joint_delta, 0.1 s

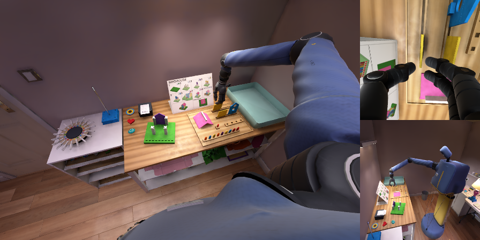R joints 93 55 -123 71 -61 11 -68, 805 -654 144, 0 1 -100, -100 7 0, 18, tips 0 -20 176, 15 20 178, -15 20 178. Torso joints 862. Base. Head -22 50. Camera 129 -39 913, 59 -24 -77, -37 -93 0

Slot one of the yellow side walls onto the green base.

R483502505477508499480500t500500500i500500500m500499500 T499 B500500500
